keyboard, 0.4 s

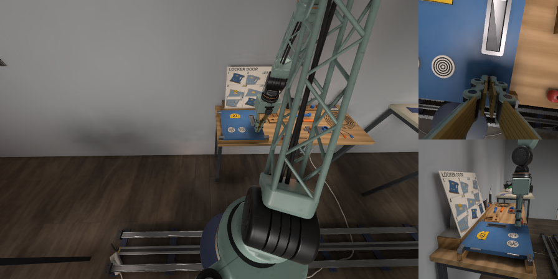R 333 691 669, 0 100 0, 100 0 1, 3. Base. Camera 774, 0 77 64, 100 0 0

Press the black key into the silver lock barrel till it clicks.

> r1 z24
